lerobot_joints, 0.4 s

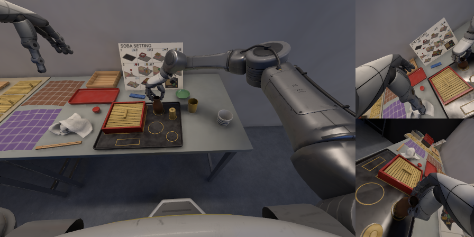R joints 89 29 -95 64 -47 43 128, 664 90 931, 1 0 -100, 9 100 0, 30, tips 14 25 134, 25 71 135, 7 71 135, -12 65 131. L joints 55 82 -14 129 84 -98 56, 539 354 1213, 0 0 -100, -100 0 0, 104, tips 9 10 133, 25 -112 135, 6 -113 135, -11 -113 131. Torso joints 693. Base. Head -3 50. Camera 132 -2 1387, 64 -3 -77, -5 -100 0
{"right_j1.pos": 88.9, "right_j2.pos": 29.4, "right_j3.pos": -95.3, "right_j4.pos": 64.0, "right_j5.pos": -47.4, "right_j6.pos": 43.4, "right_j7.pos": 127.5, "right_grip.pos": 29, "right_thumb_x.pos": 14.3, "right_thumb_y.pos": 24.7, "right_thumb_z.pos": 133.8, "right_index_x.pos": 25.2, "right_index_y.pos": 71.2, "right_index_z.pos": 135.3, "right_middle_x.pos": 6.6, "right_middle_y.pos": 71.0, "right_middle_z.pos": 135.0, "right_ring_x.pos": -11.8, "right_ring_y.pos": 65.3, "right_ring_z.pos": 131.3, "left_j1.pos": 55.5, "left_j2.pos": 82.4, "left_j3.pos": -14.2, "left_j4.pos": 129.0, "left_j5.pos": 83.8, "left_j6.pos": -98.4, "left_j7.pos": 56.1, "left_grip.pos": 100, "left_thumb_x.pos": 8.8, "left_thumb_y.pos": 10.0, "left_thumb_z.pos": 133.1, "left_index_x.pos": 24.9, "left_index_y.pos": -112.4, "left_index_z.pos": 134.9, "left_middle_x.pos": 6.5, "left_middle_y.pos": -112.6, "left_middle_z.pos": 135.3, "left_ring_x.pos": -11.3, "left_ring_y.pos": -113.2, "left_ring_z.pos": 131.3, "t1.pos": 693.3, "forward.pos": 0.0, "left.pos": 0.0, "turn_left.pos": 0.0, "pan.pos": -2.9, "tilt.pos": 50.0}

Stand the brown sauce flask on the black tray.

{"right_j1.pos": 89.0, "right_j2.pos": 29.4, "right_j3.pos": -95.3, "right_j4.pos": 63.9, "right_j5.pos": -47.3, "right_j6.pos": 43.6, "right_j7.pos": 127.5, "right_grip.pos": 26, "right_thumb_x.pos": 14.3, "right_thumb_y.pos": 23.7, "right_thumb_z.pos": 134.0, "right_index_x.pos": 24.5, "right_index_y.pos": 71.2, "right_index_z.pos": 135.4, "right_middle_x.pos": 6.6, "right_middle_y.pos": 71.0, "right_middle_z.pos": 136.0, "right_ring_x.pos": -11.3, "right_ring_y.pos": 66.1, "right_ring_z.pos": 131.3, "left_j1.pos": 55.5, "left_j2.pos": 82.4, "left_j3.pos": -14.2, "left_j4.pos": 129.0, "left_j5.pos": 83.8, "left_j6.pos": -98.5, "left_j7.pos": 56.1, "left_grip.pos": 100, "left_thumb_x.pos": 8.8, "left_thumb_y.pos": 10.0, "left_thumb_z.pos": 133.1, "left_index_x.pos": 24.9, "left_index_y.pos": -112.4, "left_index_z.pos": 134.9, "left_middle_x.pos": 6.5, "left_middle_y.pos": -112.6, "left_middle_z.pos": 135.3, "left_ring_x.pos": -11.3, "left_ring_y.pos": -113.2, "left_ring_z.pos": 131.3, "t1.pos": 693.1, "forward.pos": 0.0, "left.pos": 0.0, "turn_left.pos": 0.0, "pan.pos": -2.8, "tilt.pos": 50.0}
